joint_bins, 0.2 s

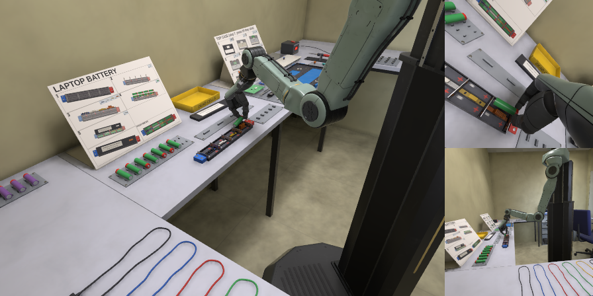R joints 70 13 94 0 -81 -24, 267 -501 808, -29 7 -96, 62 -75 -24, 4, tips 19 40 148, 21 72 150, 8 54 76, -14 51 68. Torso joints 673. Base. Camera 509 555 1334, -13 -84 -54, -99 16 -2

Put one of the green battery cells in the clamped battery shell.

129 128 126 129 129 132 0 128 128 128 128 128 128 128 128 128 128 128 128 128 128 128 128
